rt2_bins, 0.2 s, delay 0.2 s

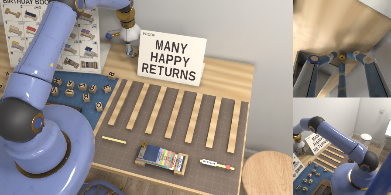R 647 150 25, 4 -5 -100, 94 34 2, 30, tips 0 -23 147, 20 11 147, -20 11 146. Base. Camera -47 -514 896, 46 42 -78, 60 -80 -7

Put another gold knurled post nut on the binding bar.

0 128 128 125 128 128 128 201 128 128 128 128 128 128 128 128 128 128 128 128
